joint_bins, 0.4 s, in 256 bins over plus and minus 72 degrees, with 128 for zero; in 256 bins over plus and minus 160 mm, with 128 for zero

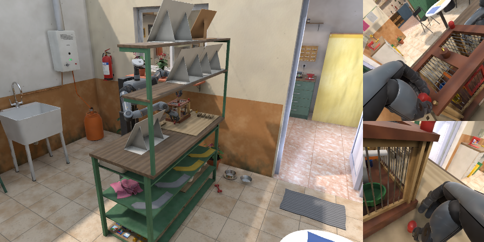R joints 33 39 -41 113 52 -64 33, 538 -6 968, -19 29 -94, 84 54 0, 28, tips 17 25 123, 26 70 125, 6 70 124, -13 40 67. L joints 105 132 -98 136 -83 55 -166, 399 286 1144, 0 1 -100, -98 20 0, 11, tips 17 -35 123, 25 -62 124, 6 -62 124, -13 -42 57. Torso joints 710. Base. Camera 1816 -1952 1857, -49 80 -36, 85 52 0

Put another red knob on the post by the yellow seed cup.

128 128 128 128 128 128 128 75 128 128 128 128 128 128 128 128 128 128 128 128 128 128 129 130 127 128 131 0 128 128 128 128 128 128 128 128 128 128 128 128 128 128 128 128
